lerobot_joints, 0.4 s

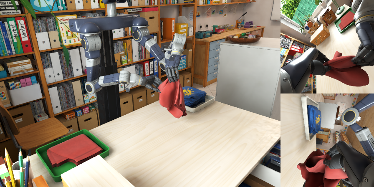R joints 5 -4 -19 111 52 -56 -117, 472 14 219, 82 27 -51, -22 96 15, 0, tips 14 39 125, 20 53 126, 2 50 127, -13 47 122, -28 49 110. L joints 5 55 -27 80 50 -95 -45, 568 9 311, 17 3 -99, -17 98 0, 0, tips 15 -40 125, 23 -54 127, 2 -51 125, -13 -47 121, -27 -49 109. Torso joints 632. Base. Camera 1309 -902 717, -69 62 -38, 68 73 -5
{"right_j1.pos": 5.3, "right_j2.pos": -3.6, "right_j3.pos": -18.5, "right_j4.pos": 111.1, "right_j5.pos": 51.6, "right_j6.pos": -55.8, "right_j7.pos": -117.2, "right_grip.pos": 0, "right_thumb_x.pos": 13.7, "right_thumb_y.pos": 38.9, "right_thumb_z.pos": 125.0, "right_index_x.pos": 19.5, "right_index_y.pos": 52.7, "right_index_z.pos": 125.9, "right_middle_x.pos": 2.0, "right_middle_y.pos": 50.2, "right_middle_z.pos": 127.0, "right_ring_x.pos": -12.9, "right_ring_y.pos": 47.3, "right_ring_z.pos": 121.8, "right_little_x.pos": -28.0, "right_little_y.pos": 49.3, "right_little_z.pos": 109.7, "left_j1.pos": 4.8, "left_j2.pos": 54.9, "left_j3.pos": -27.2, "left_j4.pos": 80.4, "left_j5.pos": 50.0, "left_j6.pos": -94.9, "left_j7.pos": -45.1, "left_grip.pos": 0, "left_thumb_x.pos": 15.3, "left_thumb_y.pos": -40.0, "left_thumb_z.pos": 124.8, "left_index_x.pos": 22.6, "left_index_y.pos": -53.9, "left_index_z.pos": 126.7, "left_middle_x.pos": 2.5, "left_middle_y.pos": -50.6, "left_middle_z.pos": 125.3, "left_ring_x.pos": -12.7, "left_ring_y.pos": -46.7, "left_ring_z.pos": 121.2, "left_little_x.pos": -27.1, "left_little_y.pos": -48.8, "left_little_z.pos": 108.7, "t1.pos": 631.9, "forward.pos": 0.0, "left.pos": 0.0, "turn_left.pos": 0.0}

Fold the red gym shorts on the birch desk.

{"right_j1.pos": 4.0, "right_j2.pos": -0.9, "right_j3.pos": -19.7, "right_j4.pos": 114.9, "right_j5.pos": 43.2, "right_j6.pos": -60.8, "right_j7.pos": -102.1, "right_grip.pos": 0, "right_thumb_x.pos": 19.1, "right_thumb_y.pos": 74.1, "right_thumb_z.pos": 107.7, "right_index_x.pos": 19.5, "right_index_y.pos": 32.6, "right_index_z.pos": 116.9, "right_middle_x.pos": 5.1, "right_middle_y.pos": 37.9, "right_middle_z.pos": 120.0, "right_ring_x.pos": -12.8, "right_ring_y.pos": 47.1, "right_ring_z.pos": 121.7, "right_little_x.pos": -27.9, "right_little_y.pos": 49.2, "right_little_z.pos": 109.7, "left_j1.pos": 4.8, "left_j2.pos": 55.2, "left_j3.pos": -27.1, "left_j4.pos": 79.6, "left_j5.pos": 51.0, "left_j6.pos": -95.3, "left_j7.pos": -46.6, "left_grip.pos": 0, "left_thumb_x.pos": 19.0, "left_thumb_y.pos": -73.5, "left_thumb_z.pos": 107.4, "left_index_x.pos": 18.7, "left_index_y.pos": -31.4, "left_index_z.pos": 116.3, "left_middle_x.pos": 4.3, "left_middle_y.pos": -41.6, "left_middle_z.pos": 120.0, "left_ring_x.pos": -12.7, "left_ring_y.pos": -46.5, "left_ring_z.pos": 121.1, "left_little_x.pos": -27.0, "left_little_y.pos": -48.7, "left_little_z.pos": 108.7, "t1.pos": 631.9, "forward.pos": 0.0, "left.pos": 0.0, "turn_left.pos": 0.0}
